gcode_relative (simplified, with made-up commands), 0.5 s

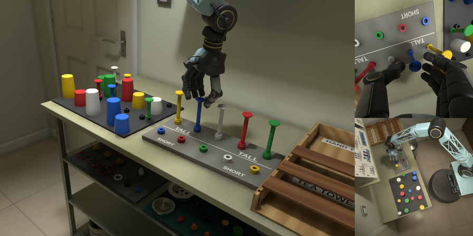R 744 -348 158, 4 16 -99, 17 97 16, 42, tips 0 -34 176, 30 32 178, 0 32 178, -30 32 178. Camera -3 -940 540, 66 61 -44, 70 -71 6

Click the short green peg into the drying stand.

G91 G1 X-23.3 Y59.3 Z39.0 A-0.6 B0.5 C-0.7 S42.4
